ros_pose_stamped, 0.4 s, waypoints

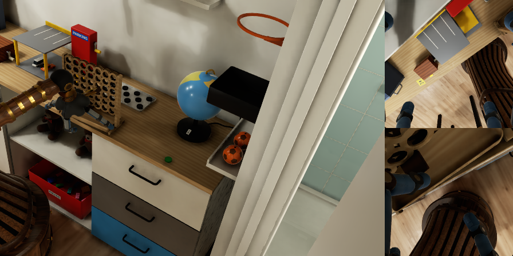R 450 -8 854, 23 36 -91, -48 -77 -43, 80, tips 0 -50 179, 145 0 158, 0 49 178, -146 0 158. L 362 485 1407, 10 1 -99, 77 -63 7, 195, tips 0 110 179, 110 0 179, 0 -110 179, -110 0 179. Camera 381 -1335 1895, 32 72 -61, 95 -28 17
right_pose: {position: {x: 0.4500, y: -0.0082, z: 0.8541}, orientation: {x: -0.938, y: 0.270, z: -0.062, w: 0.209}}
right_gripper: {position: 0.0803}
right_thumb: {thumb_x: 0.0000, thumb_y: -0.0504, thumb_z: 0.1790}
right_index: {index_x: 0.1454, index_y: 0.0000, index_z: 0.1578}
right_middle: {middle_x: 0.0000, middle_y: 0.0495, middle_z: 0.1785}
right_ring: {ring_x: -0.1455, ring_y: 0.0000, ring_z: 0.1577}
left_pose: {position: {x: 0.3616, y: 0.4852, z: 1.4068}, orientation: {x: 0.902, y: 0.429, z: 0.048, w: 0.017}}
left_gripper: {position: 0.1954}
left_thumb: {thumb_x: 0.0000, thumb_y: 0.1098, thumb_z: 0.1788}
left_index: {index_x: 0.1099, index_y: 0.0000, index_z: 0.1788}
left_middle: {middle_x: 0.0000, middle_y: -0.1099, middle_z: 0.1788}
left_ring: {ring_x: -0.1099, ring_y: 0.0000, ring_z: 0.1788}

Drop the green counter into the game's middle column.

right_pose: {position: {x: 0.4787, y: -0.0590, z: 0.8683}, orientation: {x: -0.936, y: 0.272, z: -0.065, w: 0.213}}
right_gripper: {position: 0.0573}
right_thumb: {thumb_x: 0.0000, thumb_y: -0.0381, thumb_z: 0.1685}
right_index: {index_x: 0.1457, index_y: 0.0000, index_z: 0.1577}
right_middle: {middle_x: 0.0000, middle_y: 0.0373, middle_z: 0.1681}
right_ring: {ring_x: -0.1457, ring_y: 0.0000, ring_z: 0.1577}
left_pose: {position: {x: 0.3614, y: 0.4846, z: 1.4071}, orientation: {x: 0.902, y: 0.429, z: 0.048, w: 0.018}}
